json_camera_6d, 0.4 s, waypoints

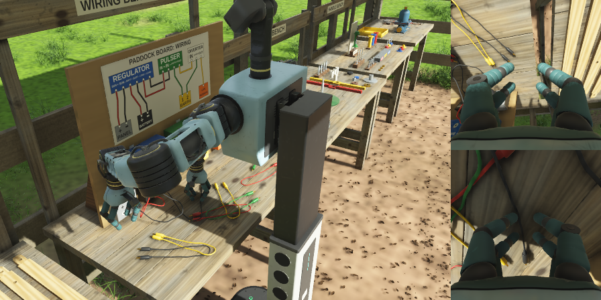R -116 195 1626, 2 87 49, -99 -6 14, 24, tips 18 -20 131, 19 20 131, -19 20 131, -19 -20 131. L -314 211 1173, -3 85 53, -69 36 -62, 35, tips 19 26 131, 19 -26 131, -19 -26 131, -19 26 131. Base. Camera 992, -2 -87 -49
{"right": {"position": [-0.116, 0.195, 1.626], "rotation": [-0.156, 0.489, -0.858, -0.988, -0.062, 0.144], "gripper": 0.024, "thumb": [0.018, -0.020, 0.131], "index": [0.019, 0.020, 0.131], "middle": [-0.019, 0.020, 0.131], "ring": [-0.019, -0.020, 0.131]}, "left": {"position": [-0.314, 0.211, 1.173], "rotation": [0.721, 0.387, -0.575, -0.692, 0.363, -0.623], "gripper": 0.035, "thumb": [0.019, 0.026, 0.131], "index": [0.019, -0.026, 0.131], "middle": [-0.019, -0.026, 0.131], "ring": [-0.019, 0.026, 0.131]}, "base": [0.000, 0.000, 0.000]}

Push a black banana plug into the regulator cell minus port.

{"right": {"position": [-0.116, 0.180, 1.619], "rotation": [-0.156, 0.489, -0.858, -0.988, -0.062, 0.144], "gripper": 0.035, "thumb": [0.018, -0.026, 0.131], "index": [0.019, 0.026, 0.131], "middle": [-0.019, 0.026, 0.131], "ring": [-0.019, -0.026, 0.131]}, "left": {"position": [-0.314, 0.211, 1.173], "rotation": [0.721, 0.387, -0.575, -0.692, 0.363, -0.624], "gripper": 0.036, "thumb": [0.019, 0.025, 0.131], "index": [0.019, -0.026, 0.131], "middle": [-0.019, -0.026, 0.131], "ring": [-0.019, 0.026, 0.131]}, "base": [0.000, 0.000, 0.000]}
